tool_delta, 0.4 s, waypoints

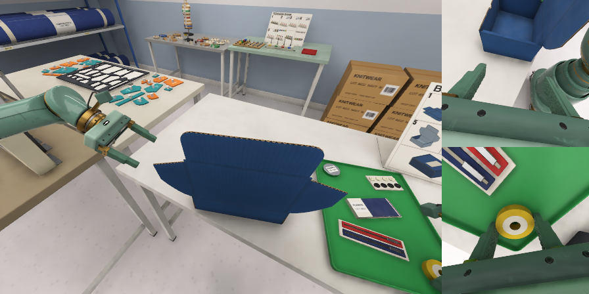R 499 468 73, 10 99 -14, 82 0 57, 55. L -214 331 331, 80 57 -15, -18 -1 -98, 89. Base. Head 7 44. Camera 1287, 0 69 72, 100 0 0

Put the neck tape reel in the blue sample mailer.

R492500455500500499488 L501500500500500500500 B500500500
